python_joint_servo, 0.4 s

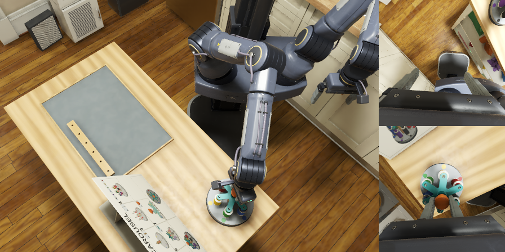R joints -39 67 -60 66 35 71 64, 591 -106 141, 0 1 -100, -96 -29 0, 32. L joints -15 -4 2 114 -20 76 23, 319 206 294, 0 0 -100, 0 -100 0, 110. Torso joints 505. Base. Camera 874 -314 1185, -45 5 -89, 1 100 5
right.servo_j([-0.689, 1.164, -1.043, 1.151, 0.614, 1.234, 1.118])
right.gripper.move(0.032)
left.servo_j([-0.261, -0.072, 0.039, 1.998, -0.342, 1.334, 0.399])
left.gripper.move(0.110)
torso.move(0.505)
base.move(0.000, 0.000, 0.000)

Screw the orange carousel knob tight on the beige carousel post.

right.servo_j([-0.731, 1.242, -1.203, 1.153, 0.774, 1.292, 1.955])
right.gripper.move(0.000)
left.servo_j([-0.261, -0.073, 0.039, 1.998, -0.342, 1.334, 0.399])
